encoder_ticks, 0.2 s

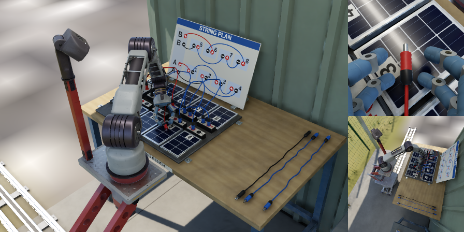R joints -36 64 80 -13 77 -101, 651 241 57, -40 -55 -73, -81 59 0, 43, tips 18 -29 147, 18 30 147, -18 23 146, -18 -23 146. Torso joints 513. Camera -415 -1007 1267, 55 60 -58, 71 -70 -6
1641,2777,2961,1901,2929,903,43,18,-29,147,18,30,147,-18,23,146,-18,-23,146,513

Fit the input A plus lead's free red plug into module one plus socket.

1641,2777,2961,1901,2929,903,43,18,-29,147,18,30,147,-18,3,139,-18,-3,139,513
